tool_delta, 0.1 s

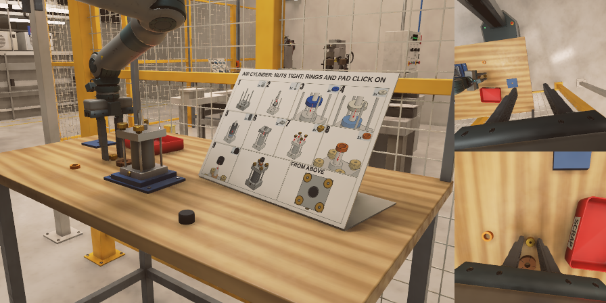R -340 285 1102, 0 100 0, 74 0 67, 36. L -641 -156 1346, 0 100 -1, -79 1 61, 70. Base. Camera 1140, 0 24 97, 100 1 0

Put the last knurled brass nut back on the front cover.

R500500500500500500464 L500500500500500500500 B500500500
